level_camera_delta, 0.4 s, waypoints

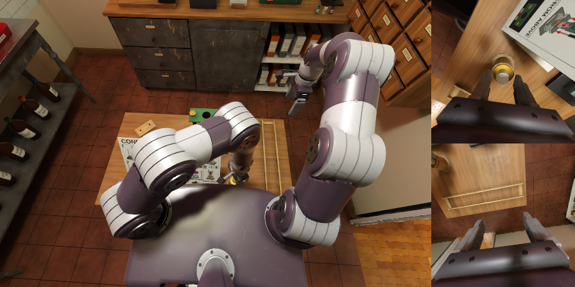R 311 620 502, 0 100 0, 5 0 100, 83. L 91 839 250, 0 100 0, -42 0 91, 47. Base. Head 3 63. Camera 932, 0 89 45, 100 0 0

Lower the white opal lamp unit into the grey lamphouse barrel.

L501511500501499500500 B500500500 E500500
